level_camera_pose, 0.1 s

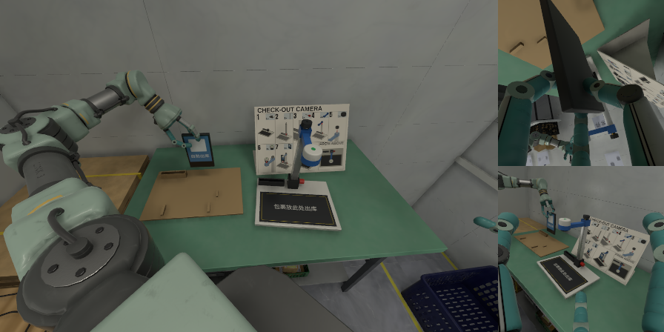R 467 250 188, -70 -9 71, 64 35 68, 142, tips 0 -82 147, 71 41 147, -71 41 147. L -207 377 578, 59 80 0, -1 1 100, 24, tips 0 11 146, 21 -13 147, -22 -12 147. Base. Head 41 41. Camera 597, 0 66 75, 100 0 0
R617563297430491571564535568142t500500500i500500500m500500500 L448594395559580500499501600024t500500500i500500500m500500500 B500500500 E500500

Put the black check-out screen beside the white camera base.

L465591392560580497502502600009t500490495i497507498m501506498
